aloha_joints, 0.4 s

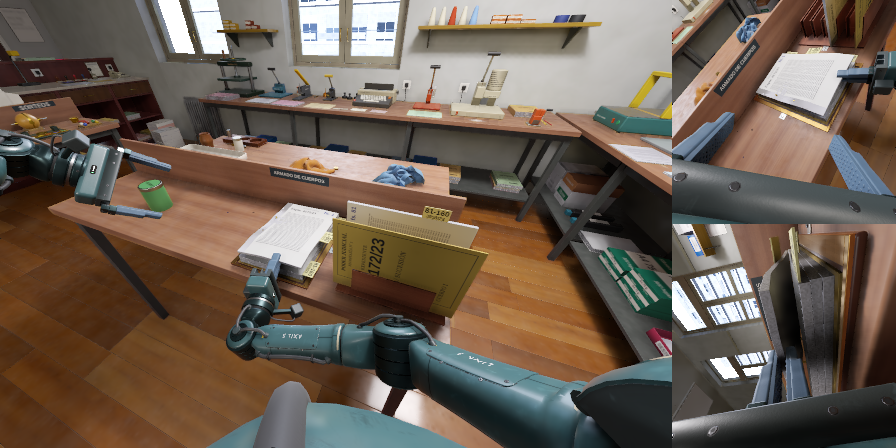R joints 43 -12 -86 55 -50 -87 12, 563 69 49, 96 -26 5, 4 -5 -100, 7. L joints 88 48 -80 49 -45 74 -115, 637 302 243, 31 -76 -58, -82 9 -56, 110. Torso joints 434. Base. Head -10 38. Camera 115 -15 506, 78 -14 -62, -17 -99 0
[1.538, 0.834, -1.401, 0.861, -0.792, 1.299, -2.001, 1.00, 0.756, -0.211, -1.493, 0.959, -0.875, -1.520, 0.205, 0.06, 0.434, 0.000, 0.000, 0.000, -0.172, 0.665]

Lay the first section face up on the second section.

[1.538, 0.834, -1.401, 0.861, -0.792, 1.299, -2.001, 1.00, 0.752, -0.194, -1.435, 1.039, -0.785, -1.506, 0.097, 0.00, 0.434, 0.000, 0.000, 0.000, -0.172, 0.665]
